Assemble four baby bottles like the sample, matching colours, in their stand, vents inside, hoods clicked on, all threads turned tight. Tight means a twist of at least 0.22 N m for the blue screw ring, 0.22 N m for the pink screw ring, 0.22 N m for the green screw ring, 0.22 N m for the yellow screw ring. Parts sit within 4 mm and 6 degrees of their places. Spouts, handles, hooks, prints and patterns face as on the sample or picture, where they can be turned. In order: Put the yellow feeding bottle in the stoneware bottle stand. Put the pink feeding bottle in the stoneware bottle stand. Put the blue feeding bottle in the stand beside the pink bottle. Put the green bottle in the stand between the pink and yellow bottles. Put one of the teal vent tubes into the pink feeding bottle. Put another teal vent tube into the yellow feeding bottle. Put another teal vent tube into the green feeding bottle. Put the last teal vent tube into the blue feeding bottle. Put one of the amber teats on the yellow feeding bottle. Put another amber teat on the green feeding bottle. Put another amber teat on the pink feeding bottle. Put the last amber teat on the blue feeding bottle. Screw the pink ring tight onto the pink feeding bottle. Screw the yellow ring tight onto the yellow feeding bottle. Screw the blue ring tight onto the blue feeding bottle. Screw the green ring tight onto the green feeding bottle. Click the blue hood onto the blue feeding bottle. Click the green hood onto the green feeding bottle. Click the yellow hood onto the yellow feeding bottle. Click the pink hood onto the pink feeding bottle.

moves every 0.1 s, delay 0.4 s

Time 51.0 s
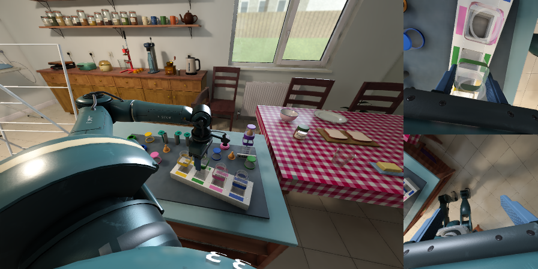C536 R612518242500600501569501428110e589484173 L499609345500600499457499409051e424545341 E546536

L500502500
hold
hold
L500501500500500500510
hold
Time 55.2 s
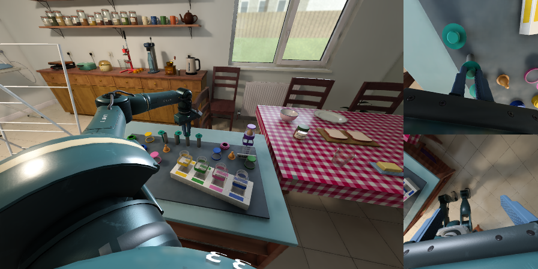C536 R612518242500600500569501428110e589484173 L479612404500600500427500432017e433546345 E546536

hold
L500486500
L500470500
L500457499
L500453498500501500500
L504459492500505500500
L509469484500510500500
L515477472500514500500e493493496
L521481462500517500500e492493496
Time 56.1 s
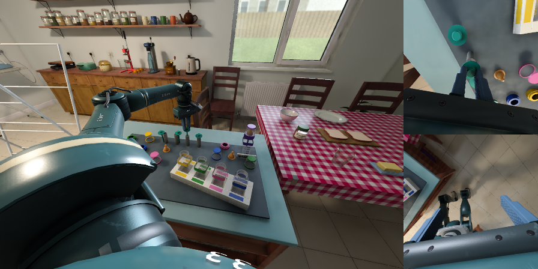C536 R612518242500600500569501428110e589484173 L479601404500600500427500432017e432544345 E546536

L524486457500519501500
L525489456499520501500
L525491455499520500500
L525492455499519500500
L525493455500519500500
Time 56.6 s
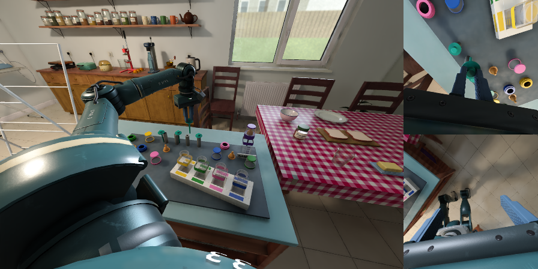C536 R612517242500600500569501428110e589483173 L487583391500600501413501450017e428539343 E546536

L526493455500519500500
L526494454499520500500
L526494455499520500500
L526496455499519500500e518492507
L525499456499518500500
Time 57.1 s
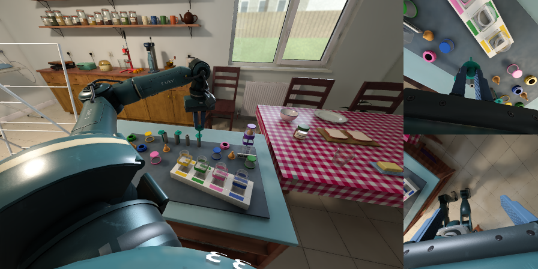C536 R612517242500600500569500428110e589483173 L499579369500600501402500481017e429538343 E546536

L522504462500517500500
L518511469500514500500
L510524482499509500500
L504535494
L500538500
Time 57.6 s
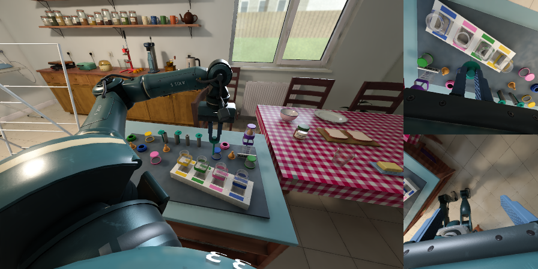C536 R612517242500600500569500428110e589483173 L514577342500600501402500520017e441535348 E546536

L500533501500500499500
L500520501
hold
L500500500
hold
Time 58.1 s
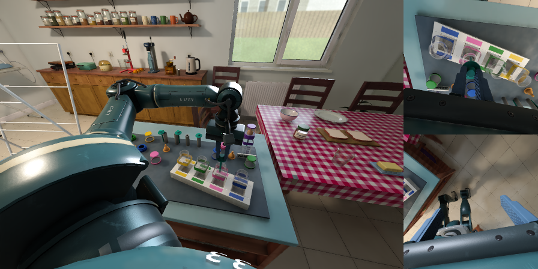C536 R612517242500600500569500428110e589483173 L517592336500600500405500531017e443540349 E546536

L500501500
L501505501
L502509502
L501509501
L500507500
hold
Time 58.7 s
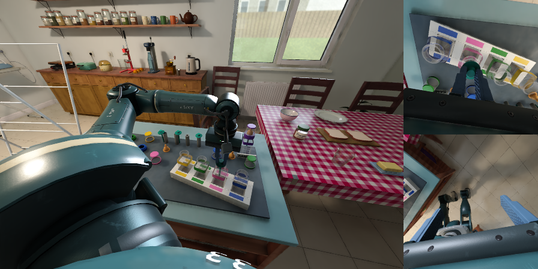C536 R612517242500600501569501428110e589483173 L517595336500600500405500531017e443541349 E546536

hold
hold
L500500500500500500510
hold
hold
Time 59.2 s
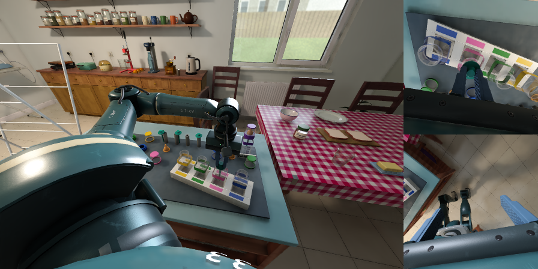C536 R612517242500600500569501428110e589483173 L518599336500600500405500531017e443542349 E546536

hold
L499494501500501500500
L498483503500503500500
L490478509500506500500
L479480519500510500500
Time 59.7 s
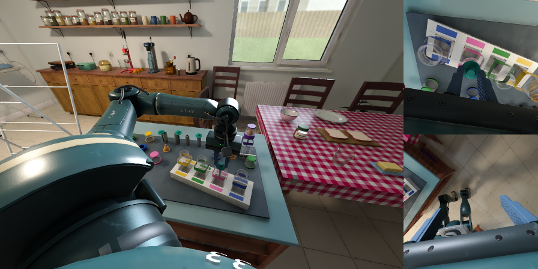C536 R612517242500600500569501428110e589483173 L518599336500600500405500531027e443542349 E546536

L470487528500512500506
L464495533500513500500
L462501535500514501500
L462505535500514501500
L463507535500514500500
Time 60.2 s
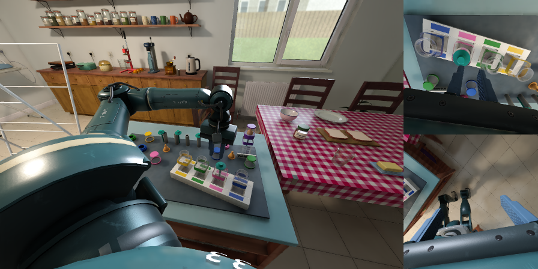C536 R612517242500600501569501428110e589483173 L510590344500600500410500544031e434541346 E546536

L463509535500514500500
L462509535500514500500
L462509535500514500500
L463509535501514500500
L463509535501515500500
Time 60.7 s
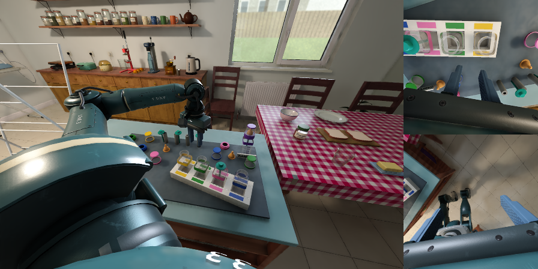C536 R612517242500600501569501428110e589483173 L490592363500600500424500565033e419542337 E546536

L463509535500515501500
L463509535500514500500
L463509535501514500500
L462509535501514500500
L463509535500514500500
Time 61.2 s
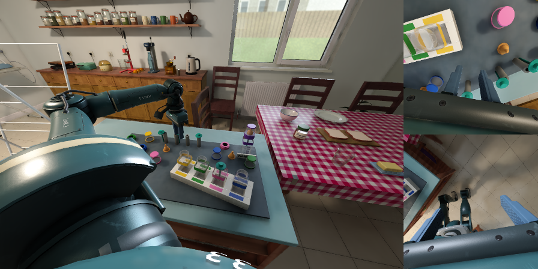C536 R612517242500600501569501428110e589483173 L469597382500600500444500583033e412542333 E546536

L464510535500514500500
L468511531501513500500
L474511525501511500500
L484509515500508501500
L494504507
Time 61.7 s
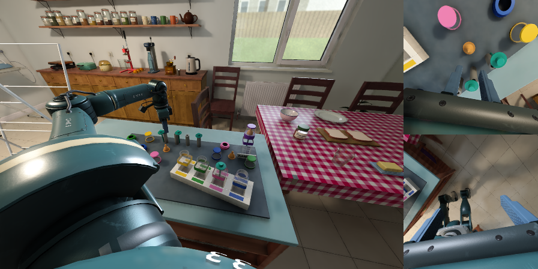C536 R612517242500600501569501428110e589483173 L451602399501600499464501593033e413543333 E546536

hold
L501499500501500500500
L501500500
hold
L501505501500500498500
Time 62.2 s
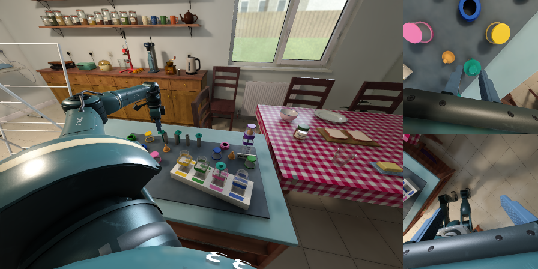C536 R612517242500600501569501428110e589483173 L441606409500600499477500597033e418544337 E546536

L502513503501500495500
L501516504502500495500
L501511502
L500505500
L500502500
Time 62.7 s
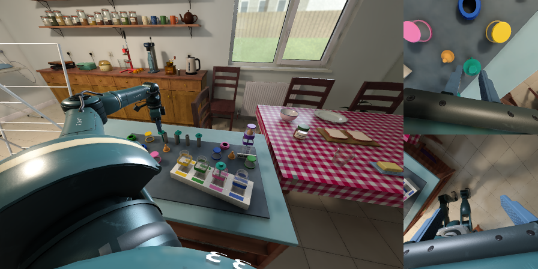C536 R612517242500600501569501428110e589483173 L442608409503600501477500597033e418544337 E546536

hold
hold
L500500500500500500482
hold
hold
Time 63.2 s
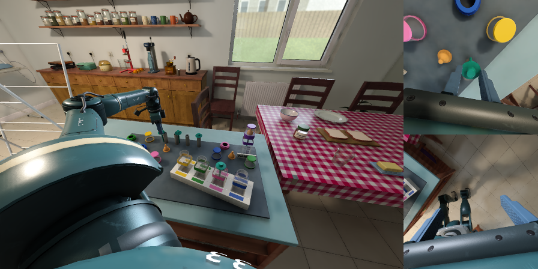C536 R612517242500600500569501428110e589483173 L442612410505600502477499597033e418545337 E546536

hold
hold
hold
L500500500500500500497
hold
